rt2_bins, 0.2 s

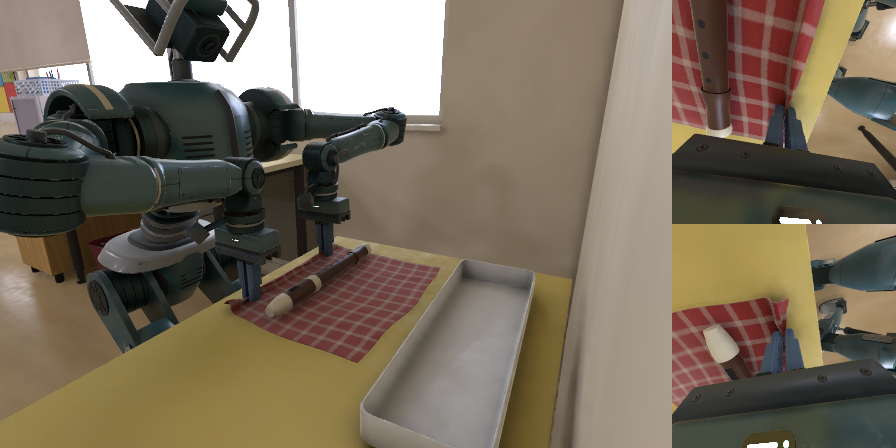R 277 -107 13, 0 0 -100, -100 2 0, 6. L 274 134 13, 3 0 -100, -100 2 -3, 5. Base. Camera 755 -567 340, -52 80 -30, 84 54 -2

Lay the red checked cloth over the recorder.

0 127 128 128 128 128 128 242 127 128 128 127 128 128 250 128 128 128
